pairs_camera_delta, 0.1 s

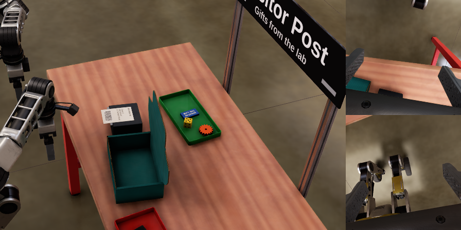R -374 82 1598, -6 73 68, 30 66 -69, 110. L -511 -87 1764, -6 73 68, -30 -66 69, 110. Base. Camera 2239, 6 -73 -68

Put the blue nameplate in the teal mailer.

R: position x=+1 y=+1 z=+0 rotation rx=+0.0 ry=-0.1 rz=+0.1 | L: position x=+1 y=+1 z=+0 rotation rx=+0.0 ry=-0.1 rz=+0.1 | base forward=+36 left=-2 turn_left=-6.0
